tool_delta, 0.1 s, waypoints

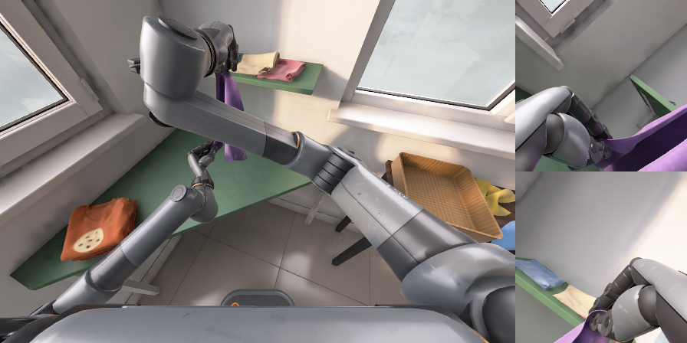R -86 159 464, 11 76 64, 19 -65 74, 0, tips 16 39 124, 24 51 125, 6 53 126, -13 48 121. L -151 398 441, 47 0 88, 88 10 -47, 0, tips 15 -41 124, 24 -53 126, 6 -52 125, -13 -47 121. Base. Head 0 50. Camera 1397, 0 77 64, 100 0 0

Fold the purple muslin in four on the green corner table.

R496499499499501501500t504531486i498481491m500488494r500500500 L501494499488501503501t507469485i498522490m500510495r500500500 B500500500 E502500
